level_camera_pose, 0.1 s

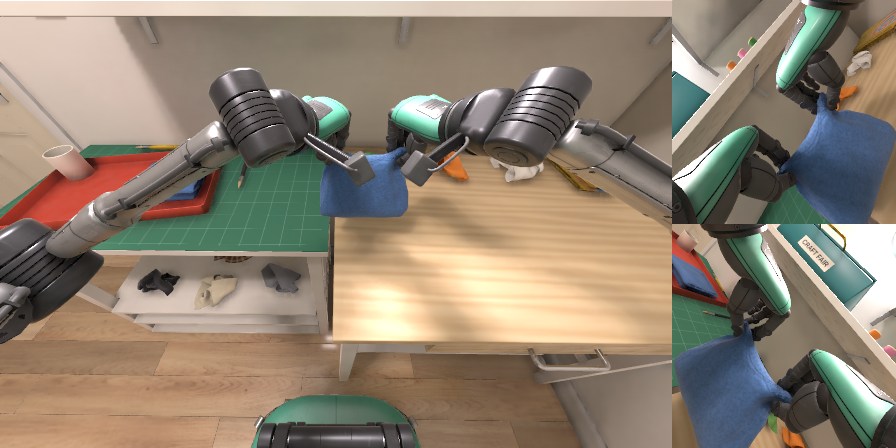R 110 223 367, 0 88 47, -50 -41 76, 5, tips 15 29 124, 23 51 126, 3 48 126, -13 47 122, -28 49 110. L -8 224 367, 0 88 47, -49 41 -77, 5, tips 17 -35 124, 22 -57 126, 8 -53 128, -13 -47 122, -28 -49 109. Base. Head 0 38. Camera 454, 0 75 66, 100 0 0
R528556342500588547450459576005t500500500i500500500m500500500r500500500l500500500 L498556342500588547451541423005t500500500i500500500m500500500r500500500l500500500 B500500500 E500500

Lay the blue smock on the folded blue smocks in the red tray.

R528556342500588548450459576000t503531488i496480490m502491495 L498556342500588547451541423000t502468486i498519492m497514493 B499558499
